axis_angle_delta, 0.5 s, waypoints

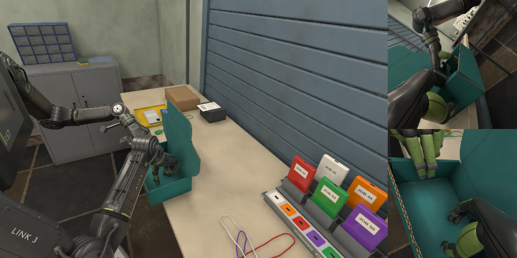R 449 -31 21, -9 -8 -99, 79 60 -12, 41, tips 15 19 124, 24 74 125, 6 76 125, -10 40 66, -22 39 59. L 428 113 34, 34 -40 -85, -9 89 -45, 3, tips 13 -44 120, 23 -61 124, 9 -62 126, -10 -43 56, -22 -42 50. Base. Camera 319 -568 592, 36 76 -55, 91 -42 2

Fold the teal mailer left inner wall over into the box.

right position: -0.5 -0.5 -1.6; rotation: -0.72 0.69 0.04 2.9; gripper: 4.6; thumb: 0.0 0.0 0.0; index: 0.0 0.6 0.1; middle: 0.1 0.2 0.1; little: 0.0 0.0 0.0
left position: -0.2 0.0 -1.9; rotation: 1.00 0.09 -0.04 19.2; gripper: 0.0; thumb: 0.5 -1.6 -0.7; index: -0.1 1.1 -0.4; middle: -0.3 1.4 -0.7; ring: 0.0 0.0 0.0; little: 0.0 0.0 0.0
